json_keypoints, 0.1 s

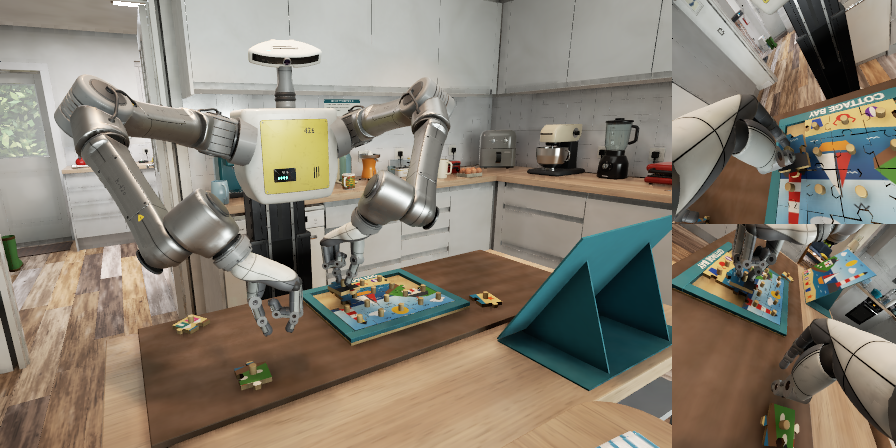R 645 -269 74, 0 0 -100, 28 96 0, 10, tips 15 32 134, 17 70 136, 7 47 80, -10 44 71. L 534 -75 84, -4 -2 -100, 91 42 -5, 0, tips 17 -40 134, 17 -63 136, 7 -48 73, -11 -45 64. Base. Camera 1256 -472 412, -86 45 -24, 47 88 -3
{"right": {"points": [645.0, -269.1, 193.7, 640.5, -283.2, 73.6, 649.0, -254.0, 73.7], "thumb": [15.4, 31.7, 134.4], "index": [16.6, 69.7, 135.7], "middle": [7.0, 46.9, 80.2], "ring": [-10.4, 43.6, 71.2]}, "left": {"points": [538.5, -72.7, 204.3, 542.6, -70.8, 84.0, 524.5, -79.3, 84.9], "thumb": [16.7, -39.7, 134.5], "index": [16.9, -63.5, 136.0], "middle": [7.2, -47.9, 73.2], "ring": [-10.5, -44.8, 64.4]}, "base": [0.0, 0.0, 0.000]}

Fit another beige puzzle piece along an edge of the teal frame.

{"right": {"points": [669.9, -314.8, 187.1, 665.7, -329.9, 67.2, 674.8, -300.7, 67.1], "thumb": [15.6, 31.8, 134.4], "index": [16.5, 69.5, 135.7], "middle": [6.9, 47.0, 80.4], "ring": [-10.4, 43.6, 70.4]}, "left": {"points": [533.2, -92.3, 193.3, 537.0, -91.8, 72.9, 517.8, -97.5, 74.0], "thumb": [17.5, -46.8, 132.9], "index": [17.8, -56.8, 134.1], "middle": [7.2, -47.8, 73.0], "ring": [-10.5, -44.9, 64.3]}, "base": [-0.1, 0.0, 0.000]}
